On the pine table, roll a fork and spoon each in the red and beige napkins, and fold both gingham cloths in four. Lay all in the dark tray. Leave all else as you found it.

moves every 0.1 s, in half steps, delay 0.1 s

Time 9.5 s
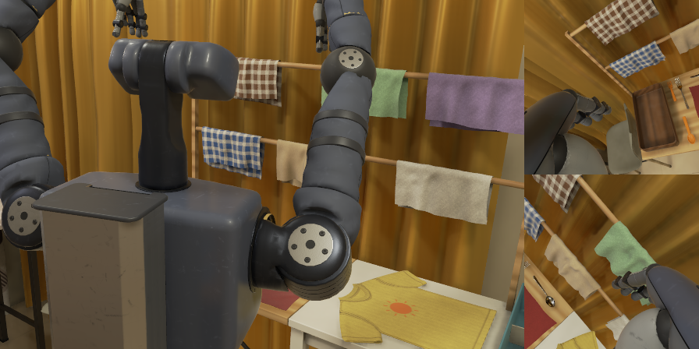C517 R537514551500600500527500596096t515488623i521606624m504606625r487607622l472604602e538522472 L427509549500600500473500404096t515512623i521394624m504394625r487393622l472396602e380519488

hold
B500500503
L500500500 B500500512
B500500524
L496500499 B500500536
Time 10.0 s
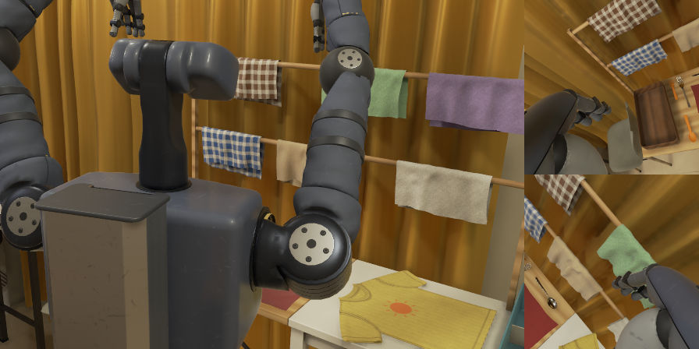C517 R534514552500600500525500597096t515488623i521606624m504606625r487607622l472604602e538522473 L424509548500600500476500403096t515512623i521394624m504394625r487393622l472396602e379519487

R494498500 B500500547
R494498500 B500500556
L496500499 B500500563
R498500499 B500500569
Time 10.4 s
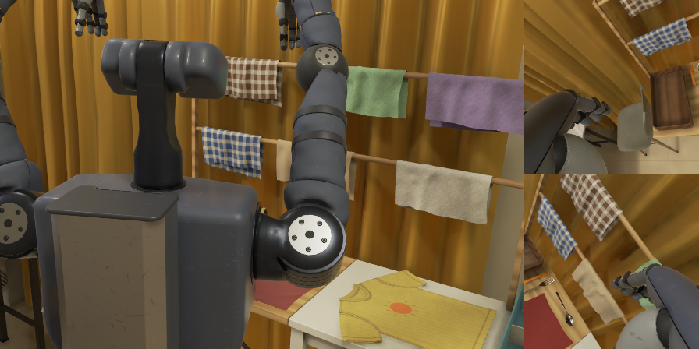C517 R512514562500600500509500600096t515488623i521606624m504606625r487607622l472604602e528522483 L404509541500600500491500400096t515512623i521394624m504394625r487393622l472396602e370519474

B500500573
B500500575
B500500575
B500500574
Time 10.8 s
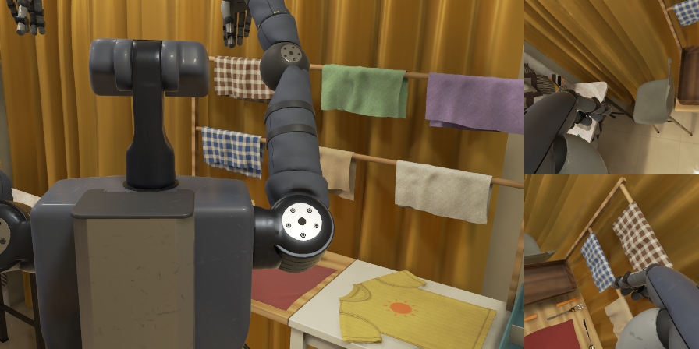C517 R478514569500600500487500599096t515488623i521606624m504606625r487607622l472604602e512522496 L378509524500600500513500401096t515512623i521394624m504394625r487393622l472396602e360519452

L501498498 B500500571
B500500565
B500500558
B500500549
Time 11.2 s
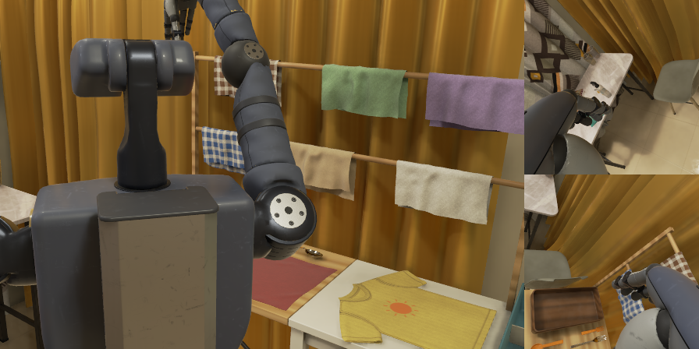C517 R445514568500600500466500594096t515488623i521606624m504606625r487607622l472604602e494522504 L357509503500600500534500406096t515512623i521394624m504394625r487393622l472396602e354519429

B500500539
R504500501 L503500503 B500500528
R505500503 B500500517
R505500503 L505500503 B501500506
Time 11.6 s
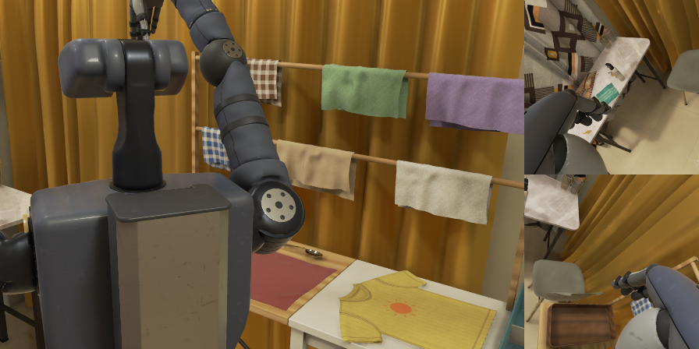C517 R429514565500600500456500590096t515488623i521606624m504606625r487607622l472604602e483522508 L348509491500600500544500410096t515512623i521394624m504394625r487393622l472396602e354519415

R505500503 B508500500
B518500498
B530500499
B540500499
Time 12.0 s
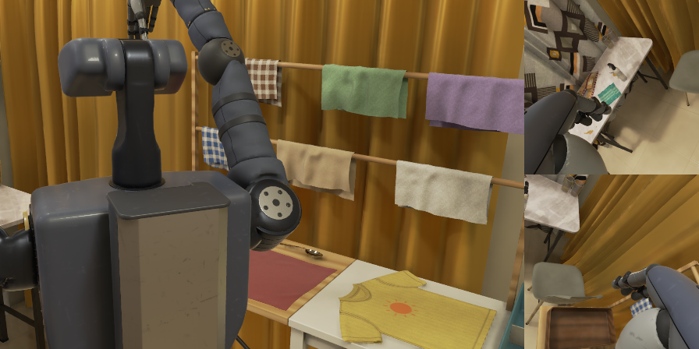C517 R427513569500600501456499590096t515488623i521606624m504606625r487607622l472604602e481522511 L347509494500600501544501410096t515512623i521394624m504394625r487393622l472396602e352519417

B549500499
B555500499
B560500499
B563500499
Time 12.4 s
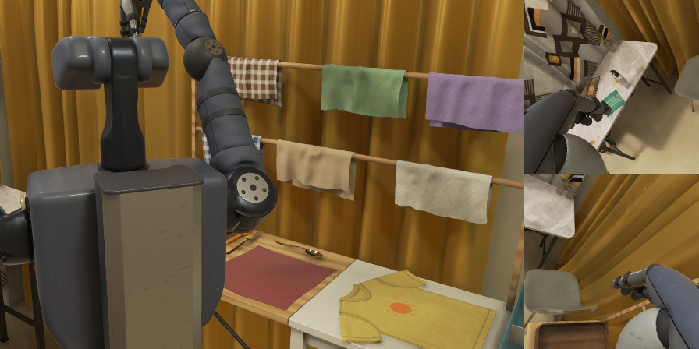C517 R417514590500600500456500590096t515488623i521606624m504606625r487607622l472604602e472522530 L336509516500600500544500410096t515512623i521394624m504394625r487393622l472396602e343519436

B564500499
B563500500
B560500500
B554500499
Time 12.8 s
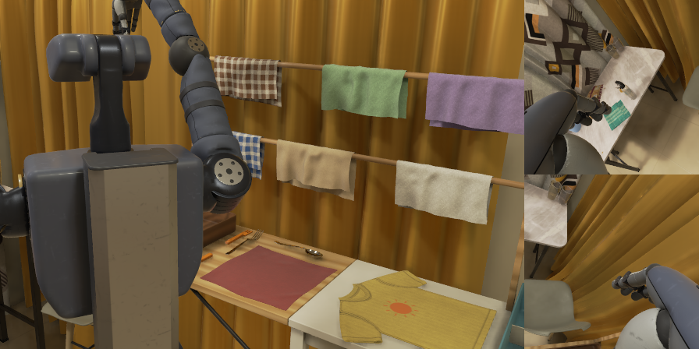C517 R404514616500600500456500590096t515488623i521606624m504606625r487607622l472604602e459522555 L323510542500600500544500410096t515512623i521394624m504394625r487393622l472396602e331519462

B546500499
B538500500
B528500500
B516500500
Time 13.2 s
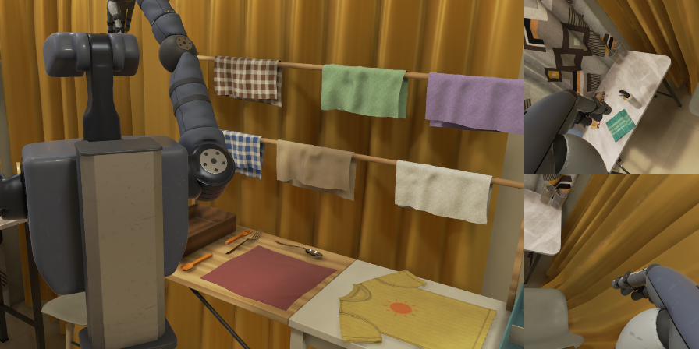C517 R396514634500600500456500590096t515488623i521606624m504606625r487607622l472604602e450522574 L315510560500600500544500410096t515512623i521394624m504394625r487393622l472396602e321519481

B505500499
B500500493
B499500484
B500500473
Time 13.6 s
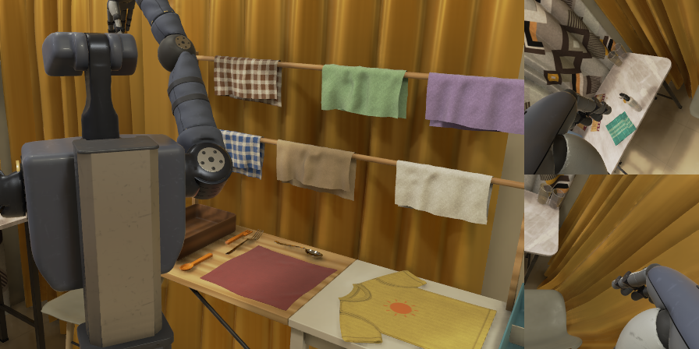C517 R397514635500600500457500590096t515488623i521606624m504606625r487607622l472604602e449522578 L315509562500600500543500410096t515512623i521394624m504394625r487393622l472396602e319519486

L501502510 B500500463
R503504510 B500500454
B500500447
L505496496 B500500440
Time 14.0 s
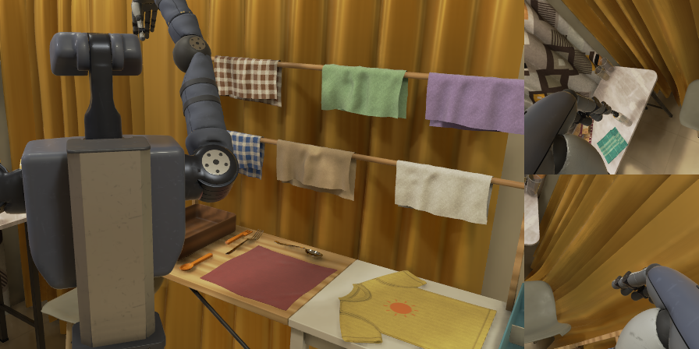C517 R415514639500600500469500595096t515488623i521606624m504606625r487607622l472604602e459522575 L325510577500600500531500405096t515512623i521394624m504394625r487393622l472396602e320519497

R505498494 B500500434
B500500428
R502500501 L503502503 B500500425
B500500423
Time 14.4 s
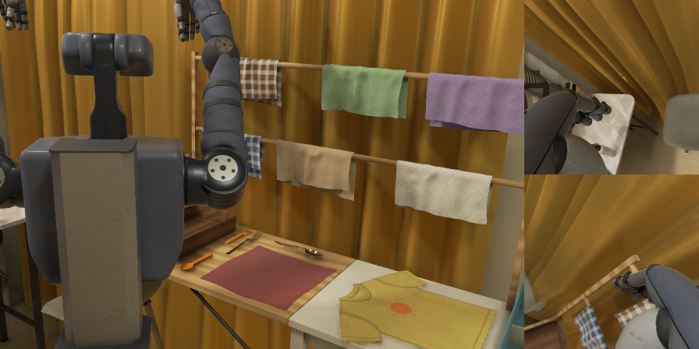C517 R448514638500600500489500599096t515488623i521606624m504606625r487607622l472604602e477522567 L347509596500600500511500401096t515512623i521394624m504394625r487393622l472396602e325519519

B500500422
B500500421
B500500423
B500500426
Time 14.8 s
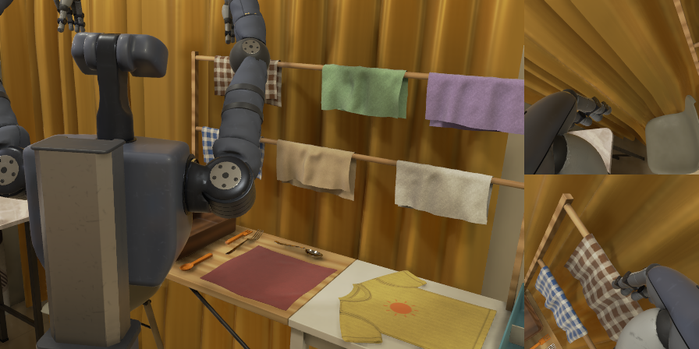C517 R484514629500600500514500599096t515488623i521606624m504606625r487607622l472604602e495522554 L376509613500600500487500401096t515512623i521394624m504394625r487393622l472396602e336519543

B500500431
B500500436
L498498499 B500500443
B500500451
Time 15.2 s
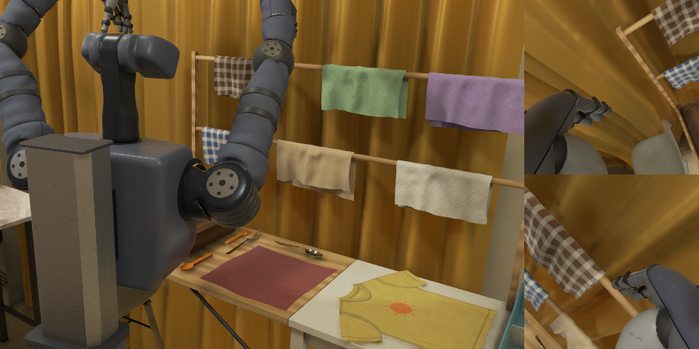C517 R513514614500600500534500594096t515488623i521606624m504606625r487607622l472604602e508522538 L403509621500600500466500406096t515512623i521394624m504394625r487393622l472396602e350519562

R498500501 L498500499 B500500459
L496500499 B500500468
R496500501 B500500478
B500500488
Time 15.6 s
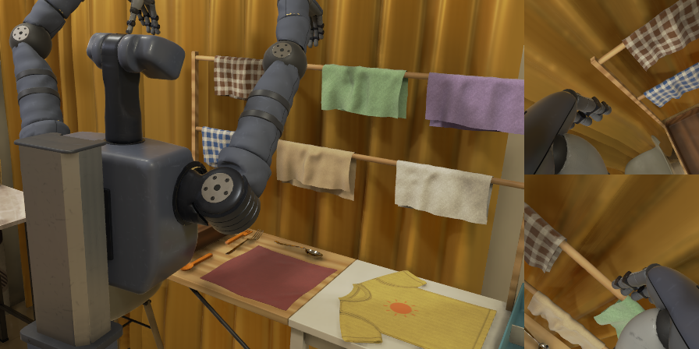C517 R527514604500600500545500589096t515488623i521606624m504606625r487607622l472604602e513522527 L419509623500600500455500410096t515512623i521394624m504394625r487393622l472396602e361519572

R494498502 L496500499
hold
R498500501
hold
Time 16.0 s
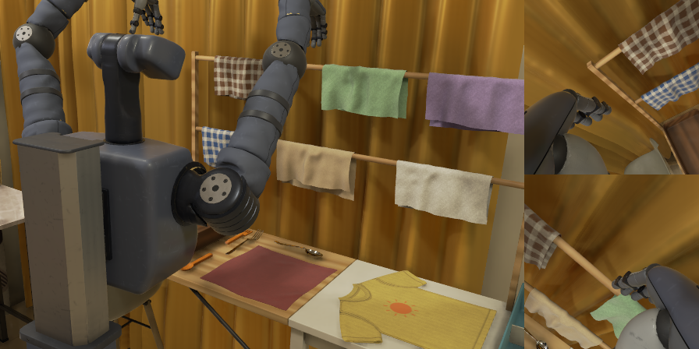C517 R528514603500600500546500589096t515488623i521606624m504606625r487607622l472604602e513522526 L420509623500600500454500411096t515512623i521394624m504394625r487393622l472396602e362519573

hold
hold
hold
hold
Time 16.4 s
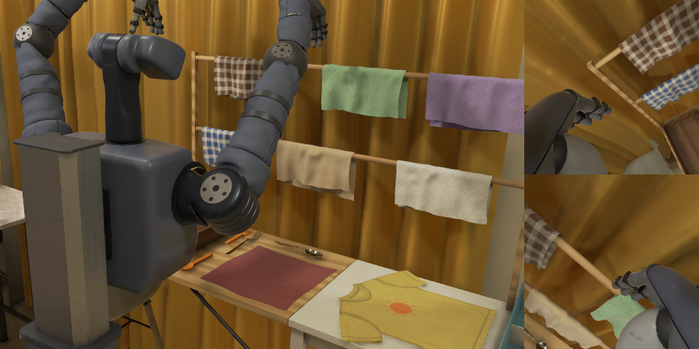C517 R528514603500600500546500589096t515488623i521606624m504606625r487607622l472604602e514522526 L420509623500600500454500411096t515512623i521394624m504394625r487393622l472396602e362519573

R498500499 L498506501
R498500494 L500512500500502500500
R497502490 L499522498500504500500
R495502489 L498534499500504500500
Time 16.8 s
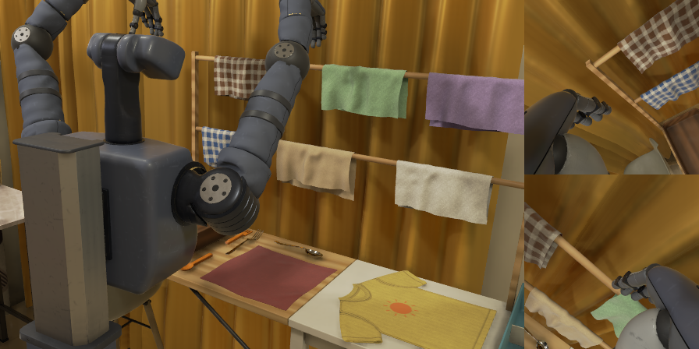C517 R528514602500600500546500589096t515488623i521606624m504606625r487607622l472604602e515522525 L420511624500600500453500411096t515512623i521394624m504394625r487393622l472396602e361519574

R492502486 L496546499500506500500
R488504483 L494552500500508500500
R490504480 L494560500500508500500e457532511
R489504478 L496566499500510500500e457536509
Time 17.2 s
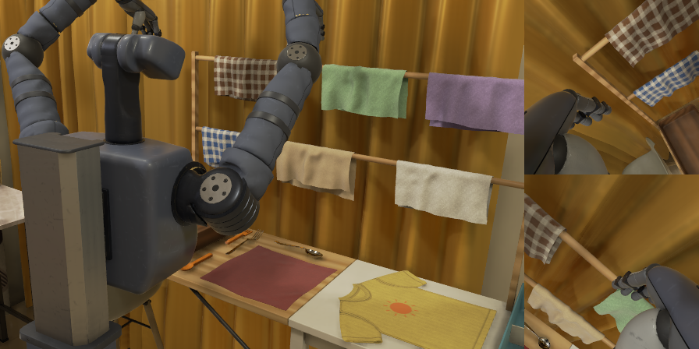C517 R526515599500600500546500589096t515488623i521606624m504606625r487607622l472604602e521523522 L419522623500600500449500414096t515512623i521394624m504394625r487393622l472396602e353525576

R488506474 L498572499500510500500e457542511
R488506474 L496578499499510498500e458546513
R488506474 L494580500498512499500e459548510
R486506475 L494582500498512501500e463548509
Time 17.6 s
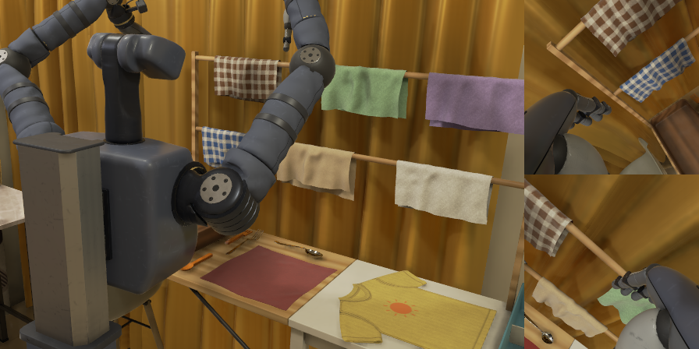C517 R523516593500600500546500589096t515488623i521606624m504606625r487607622l472604602e527524517 L418539623500600500442500418096t515512623i521394624m504394625r487393622l472396602e344534579

R486506473e518498476 L496584501500512500500e465550509
R487506472e516492470 L496582501500512500500e466550506
R488506474500502500500e514492471 L496580499500512500500e468548505
R489506476e511494476 L498578499500514500500e471546502
